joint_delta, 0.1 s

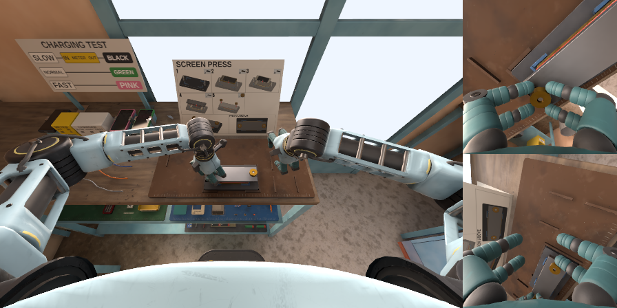R joints 58 55 -73 130 -134 84 54, 447 -158 118, 44 3 -90, -85 -31 -42, 44, tips 19 -30 114, 19 30 114, -19 30 114, -19 -30 114. L joints 67 33 -89 106 -111 85 -59, 405 79 39, -1 0 -100, -68 -74 1, 13, tips 19 15 109, 19 -15 109, -19 -15 109, -19 15 109. Torso joints 756. Base. Head 0 56. Camera 125 -1 594, 56 0 -83, 0 -100 0

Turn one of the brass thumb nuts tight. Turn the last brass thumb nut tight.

R461632501565349375514499t500500500i500501499m500501500r500499499 L484500517500488509671499t500499500i500500500m500501500r500500500 B500500500 E500500
